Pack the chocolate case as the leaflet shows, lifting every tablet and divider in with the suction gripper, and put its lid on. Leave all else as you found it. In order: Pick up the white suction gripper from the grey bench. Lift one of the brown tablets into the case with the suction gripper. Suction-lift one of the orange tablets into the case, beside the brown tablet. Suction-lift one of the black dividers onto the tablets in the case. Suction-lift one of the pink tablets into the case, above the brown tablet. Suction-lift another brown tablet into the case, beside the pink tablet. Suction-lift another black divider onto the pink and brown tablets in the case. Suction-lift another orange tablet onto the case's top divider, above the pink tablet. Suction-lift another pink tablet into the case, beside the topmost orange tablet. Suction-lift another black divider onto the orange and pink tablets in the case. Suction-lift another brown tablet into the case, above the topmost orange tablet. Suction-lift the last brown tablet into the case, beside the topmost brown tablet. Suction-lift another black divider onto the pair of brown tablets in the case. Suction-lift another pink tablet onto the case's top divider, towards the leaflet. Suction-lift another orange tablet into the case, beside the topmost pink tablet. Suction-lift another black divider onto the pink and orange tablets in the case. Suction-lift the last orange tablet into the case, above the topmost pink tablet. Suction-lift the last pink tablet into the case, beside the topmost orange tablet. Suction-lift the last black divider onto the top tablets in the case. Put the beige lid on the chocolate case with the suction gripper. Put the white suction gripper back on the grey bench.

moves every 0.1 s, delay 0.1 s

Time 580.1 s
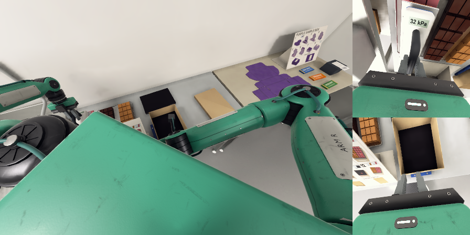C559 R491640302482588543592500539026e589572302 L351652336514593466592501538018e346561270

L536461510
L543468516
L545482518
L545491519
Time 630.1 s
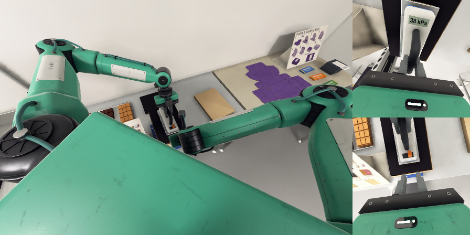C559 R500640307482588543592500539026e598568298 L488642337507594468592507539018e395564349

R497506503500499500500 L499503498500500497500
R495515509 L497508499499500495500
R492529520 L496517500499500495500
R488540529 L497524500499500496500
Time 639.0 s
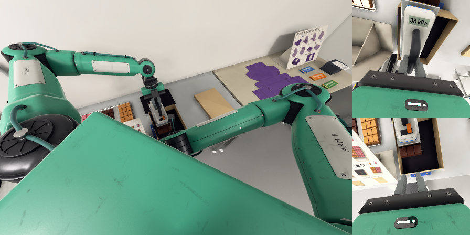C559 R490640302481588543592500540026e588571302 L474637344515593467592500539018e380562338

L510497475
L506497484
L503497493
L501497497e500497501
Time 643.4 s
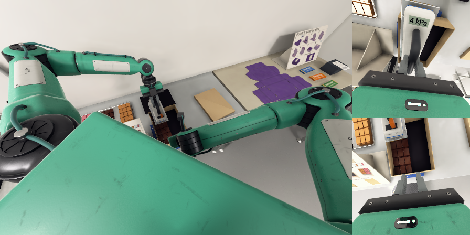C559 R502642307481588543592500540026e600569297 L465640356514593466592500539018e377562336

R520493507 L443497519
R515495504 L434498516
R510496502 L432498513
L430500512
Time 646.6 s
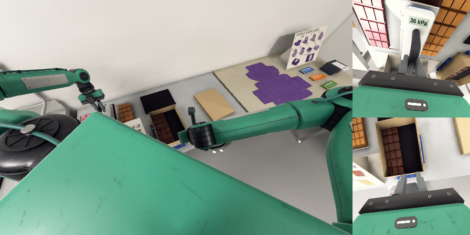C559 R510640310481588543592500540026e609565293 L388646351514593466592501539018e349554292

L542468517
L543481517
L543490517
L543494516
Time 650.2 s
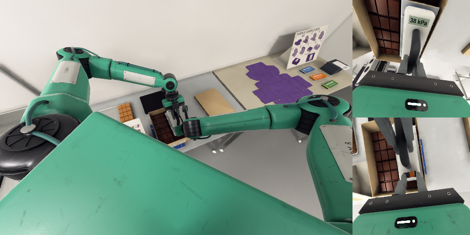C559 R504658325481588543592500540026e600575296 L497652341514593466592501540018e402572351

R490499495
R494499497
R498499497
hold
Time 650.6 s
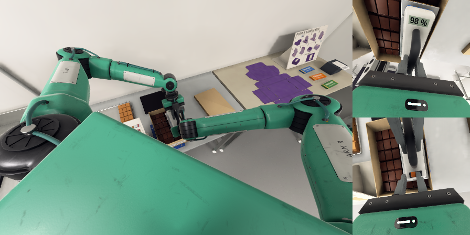C559 R501658324481588543592500540026e598576297 L497653341514593466592500539018e402572351

hold
hold
R500494499 L500492499
R501486499 L500485499
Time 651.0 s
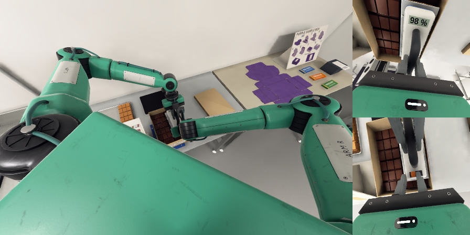C559 R501657324481588543592500540026e598576297 L497652341514593466592500539018e401572351

R506476501 L500475498e499488501
R512470503 L501470498e498486501
R514475503 L501474498e497489500
R512483503 L501481498
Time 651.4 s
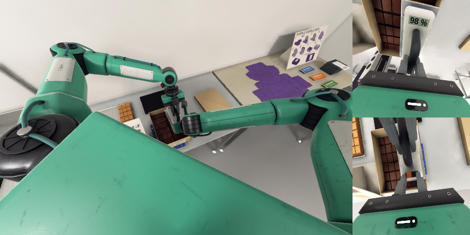C559 R505647325481588543592500540026e603568296 L497642341514593466592500540018e400567351

R508491501 L500490499
R505497497 L499496499
R506499486
R510499475 L500498499
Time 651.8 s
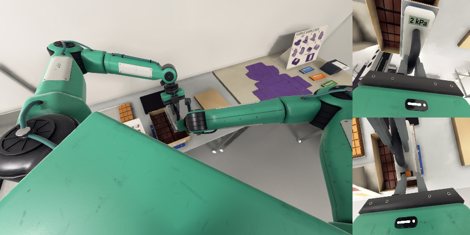C559 R508645324481588543592500540026e606566294 L497640341514593466592500539018e400567351

R513499469 L499497501501502500500
R513499469 L496497505501505500500
R507499477 L489498515500512500500
R501499487 L482498525500520501500
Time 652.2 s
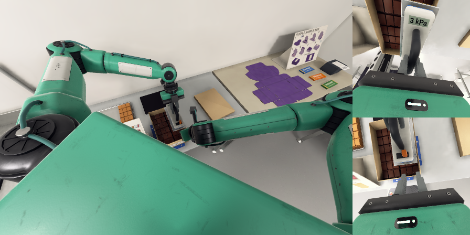C559 R512645313481588543592500540026e610567292 L494640345511593465595500530018e399567351

R493498493 L476498535500526501500
R488496494 L473498539500529500500
R484494492 L472498541500531500500e507496504
R482493490 L472498541501532500500e509494505
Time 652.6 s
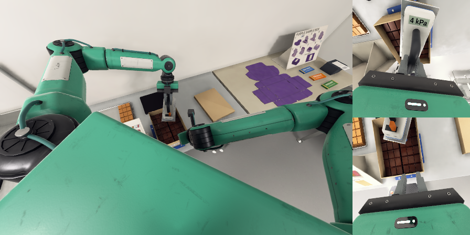C559 R508643310481588543592500540026e606568294 L482640361495593463599501488018e401565352

R481493489 L472497542501532500500e510496505
R482493490 L471497542501532500500e508496504
R485494492 L472499542500532500500e510496505
R489495494 L472501543500532500500e509498504
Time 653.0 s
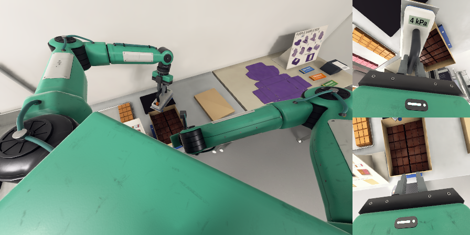C559 R500640306482588543592500540026e599569298 L469640380479593469582500443018e403563353

R494497496 L473509543501531500500e511501505
R498499497 L475519541501530500500e511506504
L479528534501525500500e512512504
L484531526501519500500e514512505
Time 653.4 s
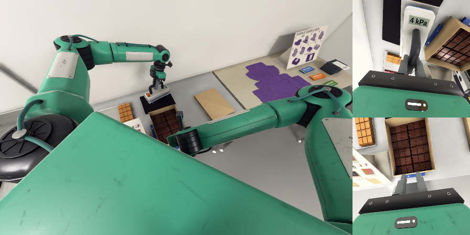C559 R498640305481588543592500540026e597569298 L458649398468593480551499414018e407565354

L491525514501511500500
L497514505501505500500
L500504500
hold
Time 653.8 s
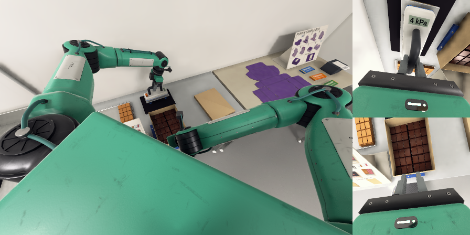C559 R498640305481588543592500540026e597569298 L455656402466593484541500409018e409568355

hold
L501498499
R500499499500501500500 L501499499
L501502499500501500500
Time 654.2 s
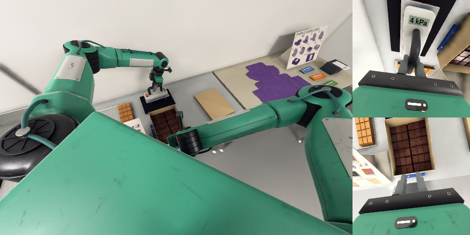C559 R498640305482588543592500539026e597569298 L455657402466593484541500409018e409568355

L501505499500502500500
L501511498
R501499498 L501516498
L501514498
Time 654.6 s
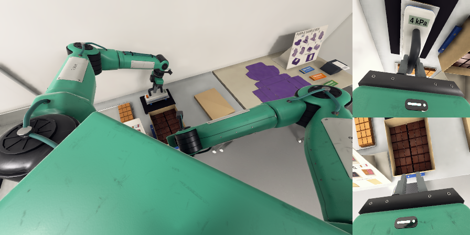C559 R498640305482588543592500539026e596569299 L455663402466593485540499408018e411571355

L500507499
hold
L500501499
L500493499
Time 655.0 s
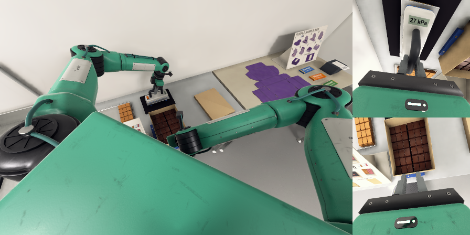C559 R498640306482588543592500539026e596569299 L455664403465593485540500408018e411572356

L500483499
L500467498e494485500
L501456497500498501500e494480500
L503454497500493501500e496482500
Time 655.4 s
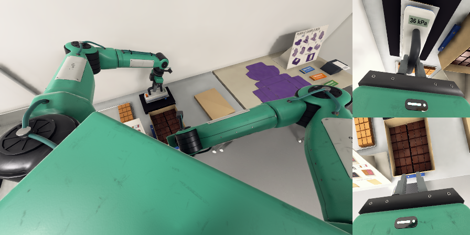C559 R498640305482588543592500539026e597569298 L455653402465592484541500409018e408566355

L506459497500487500500e498487500
L511470492501480500500e501492501
L517482483500474500500e504497502
L522490470500470500500
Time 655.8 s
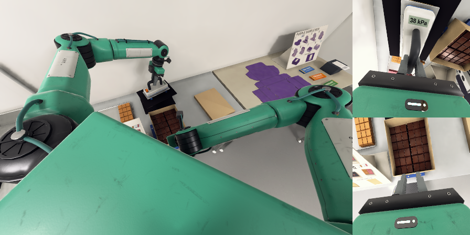C559 R498640305482588543592500539026e597569298 L460641398471593475566500424018e407563355

L526494458500469500500
L526497449500469500500
L524497445500469500500
L522497443500469500500e483501492
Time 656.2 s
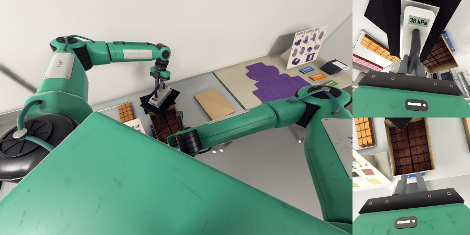C559 R498640305482588543592500539026e596569298 L471640378486593466593501463018e401565352

L519498443500469500500e482500491
L516497442500469500500e480501489
L514497441499469500500e478503487
L512497444499471499500e480503487
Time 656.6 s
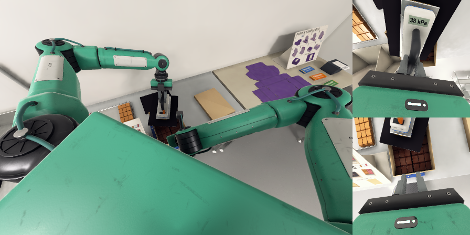C559 R498640305482588543592500539026e597569298 L479640354503593464600501510018e392564347

L509498451500475499500e484500489
L506498465500482500500e488501492
L504498478500489500500e493502495
L503498489500494500500e498502498
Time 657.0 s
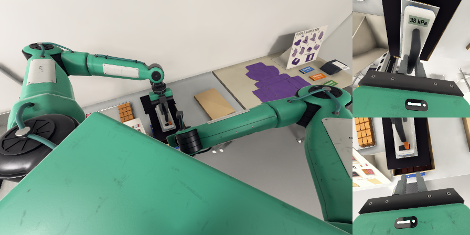C559 R498640306482588543592500539026e597569299 L482640339514593466593500538018e386565343

Le500500500
hold
hold
R503499499 L506499497501500502500
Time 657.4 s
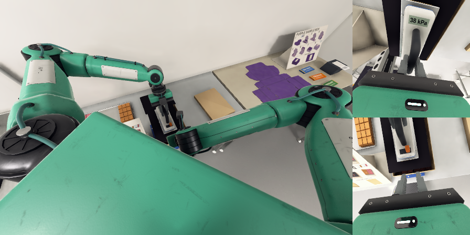C559 R498640306482588543592500539026e597569299 L482640338514593467592500540018e386565343

R506499500 L511500495501500504500
R508499501 L514501494501500505500
R508499502 L514501494502500505500
R504499501 L510501495
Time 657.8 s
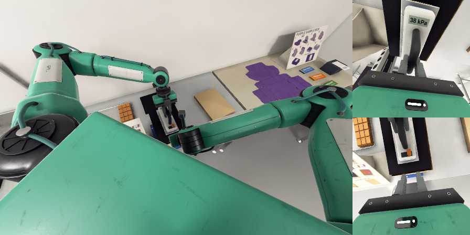C559 R501640307482588543592500539026e599568297 L487641337508595468592506540018e394566348

R499501501 L504500497
R494507509 L498503499499500498500
R491516518 L496508500499500496500
R489529526 L496516500499500495500
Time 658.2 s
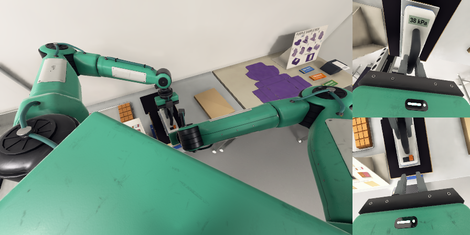C559 R499644312482588543592500539026e597570298 L487644337510594468592504540018e393568348

R489537529 L497520499499500495500
R491531523 L498517500e498505498
R494519512 L498509499e502500501
R493508502 L499502498
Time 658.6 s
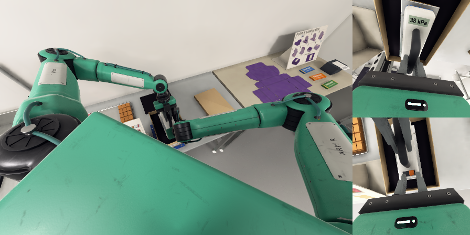C559 R495657321482588543592500539026e592577299 L486652337515593467592500540018e392570346

R490501494
R488499493
R490499494
R495499496
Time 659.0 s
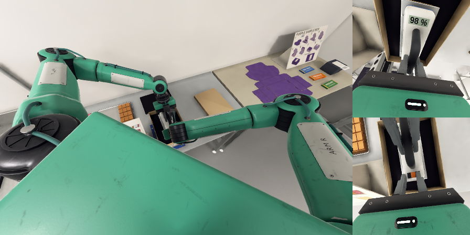C559 R490657320482588543592500539026e588579300 L486652337515593467592500539018e391570346

R499499498
hold
hold
R501493499 L501493499
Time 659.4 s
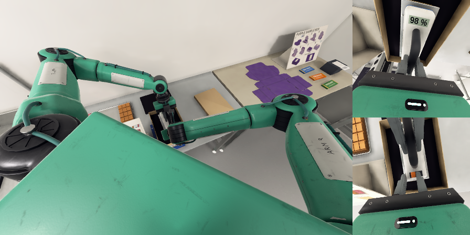C559 R490657320482588543592500539026e588579300 L486652337514593467592500539018e391570346

R502486499 L501486499
R507477501 L500476499
R512472503 L500470498
R513476503 L501474498
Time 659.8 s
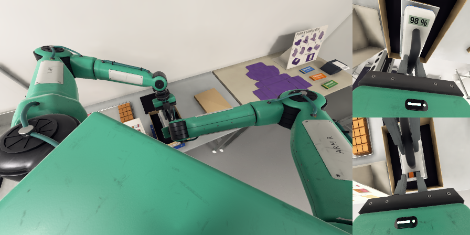C559 R492649321482588543592500539026e591573300 L486643337514593467592500540018e390567345

R512485503 L501484498
R508493501 L500492499
R505497495
R507499484
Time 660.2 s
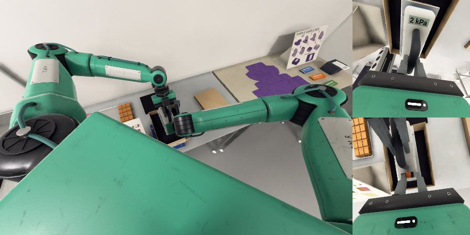C559 R496645321482588543592500539026e595569299 L486639337514593467592500540018e389566345

R511499473 L500498499
R514499467 L499497501
R513500467 L498497506
R507500478 L494498516
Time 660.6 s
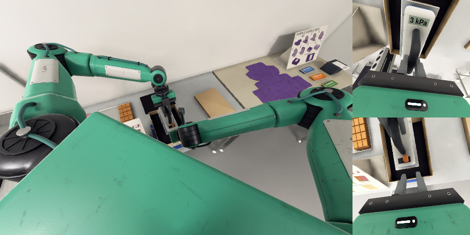C559 R501645309482588543592500539026e600570297 L485639338515593467592500540018e388565345

R500498489 L489498524
R494497494 L482498529
R489495494 L476498530
R486494492 L464498527e481493486
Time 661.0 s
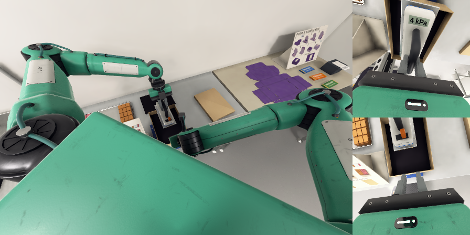C559 R499644306482588543592500539026e597571298 L478640351515593466592500540018e384565342

R485493491 L452498521
R485493491 L441497516
R485493492 L434498514
R488494493 L433498513
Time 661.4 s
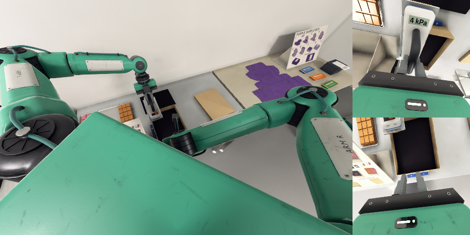C559 R493641303482588543592500539026e590571301 L453640359515593466592500540018e370562329

R493496495 L433498513
R497498497 L434498512500499501500
L434498510
L435498508
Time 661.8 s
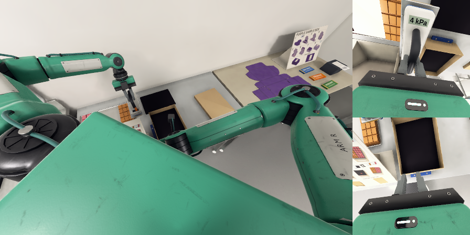C559 R491640302482588543592500539026e588572302 L423640364515593466591500540018e359559314

L436498507
L436498504
L437498502
Re500499500 L439498495e491498480
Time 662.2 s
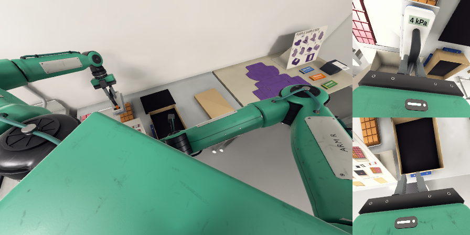C559 R491640302482588543592500539026e588572302 L395640366515593466591500540018e354556304

Re501504499 L443499488e491499478
L446503480
L449508474
L449514472
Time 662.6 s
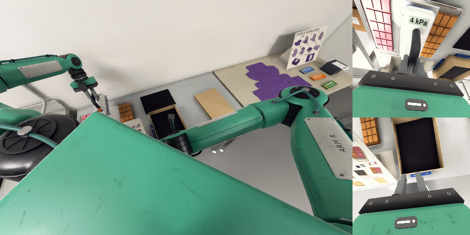C559 R491640302482588543592500539026e589573301 L371642359515593466592500540018e350554292

L450517472
R501499499 L454517473e496499487
L460515476e497502491
L471510482
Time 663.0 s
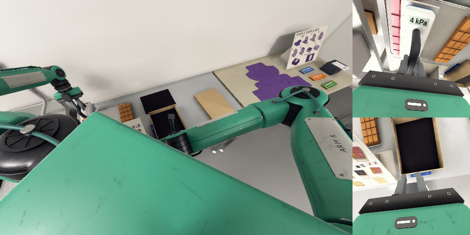C559 R491640302482588543592500539026e589573302 L350651347515593466592500540018e348553285

L482505488
L492501494
hold
hold
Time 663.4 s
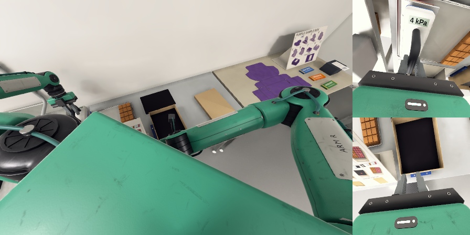C559 R491640302482588543592500539026e589573302 L345653344514593466592501540018e348553284

hold
L504498491
L508501484500501500500
L510508478
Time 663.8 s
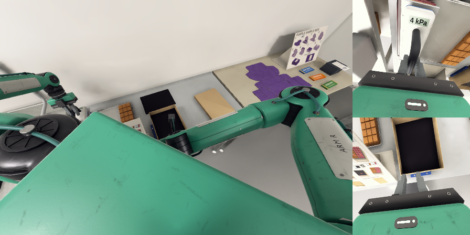C559 R491640302482588543592500539026e589573301 L347654341514593466592501540018e347552281

L510514477500501499500
L507516484
L503513494
L500506499
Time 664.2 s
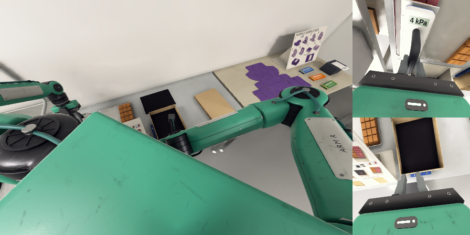C558 R491640303482588543592500539026e589573302 L349660335515593465592500539018e347552281

L500503499
L501498500
L503489501
L512473504
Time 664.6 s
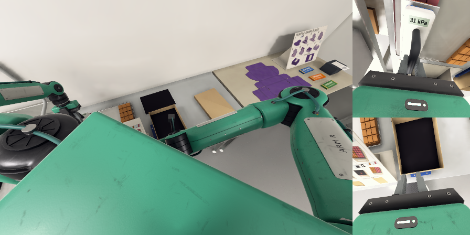C559 R491640302482588543592500539026e589573302 L350659335515593465592500539018e347551280

L523458507e498497487
L535452511
L542457515
L546470517
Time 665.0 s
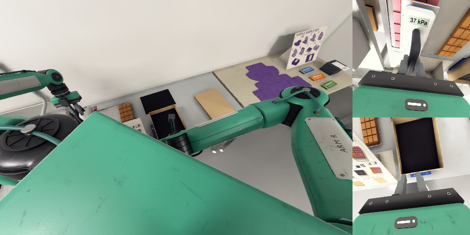C558 R491640302482588543592500539026e589573302 L363641341514593466592501539018e346550277

L546483518
L546491518
L546495518
L547496517
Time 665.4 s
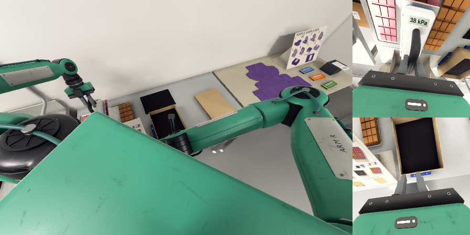C559 R491640302482588543592500539026e589573301 L383638350514593465592500539018e348552287

L547496516
L546496517
L545496518
L546497518
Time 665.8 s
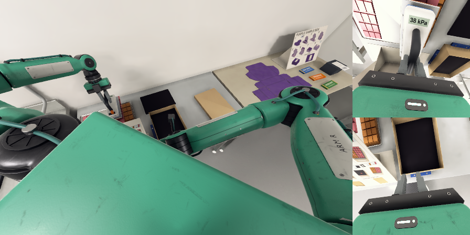C559 R491640302482588543592500539026e589573301 L403638358514593466592500539018e353555301

L546497517
L546496517
L546496517
L547496516
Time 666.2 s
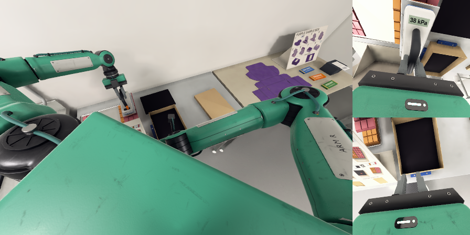C559 R491640302482588543592500539026e589573301 L423638367514593466592500539018e360559316

L548496513e524507534
L552496503e524504531
L556496491e523505527
L560496476e523504525
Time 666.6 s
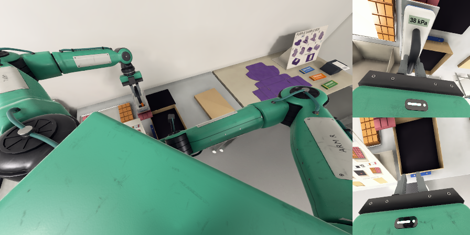C559 R491640302482588543592500539026e588572301 L446637369514593466592500539018e370562328

L561497464
L554496456
L543497451
L531497450
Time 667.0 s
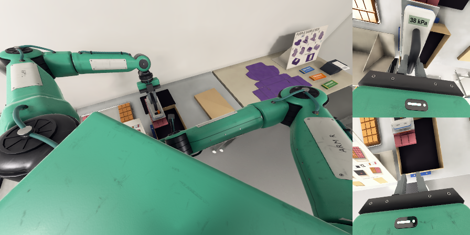C559 R490640302482588543592500539026e588573301 L469638352514593467592500539018e378564336

L521497453
L513496464
L508497477
L504497489e502499502
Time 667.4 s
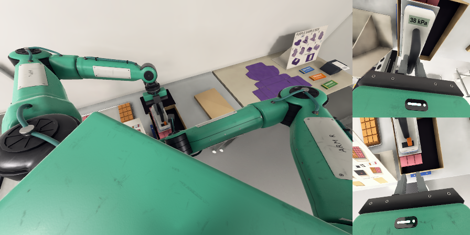C559 R490640302482588543592500539026e588573302 L476637337515593466592500539018e380566338

Le500497501
hold
L500497499501500500500
hold
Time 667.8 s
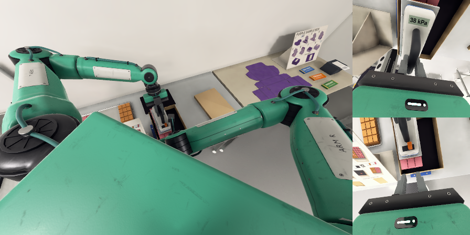C559 R490640302482588543592500539026e588572301 L476637336515593467592499539018e380565338

hold
L501497493
R499500499 L501498488
R497504505 L500501488499500500500
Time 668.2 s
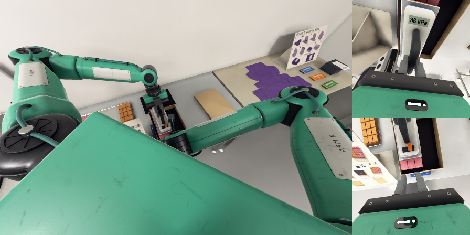C559 R490640302482588543592500539026e588573301 L477638334515593467592499539018e380565338

R494511513 L500506492
R490522523 L499516496500499501500
R487530530 L498523498
R489527527 L498521498
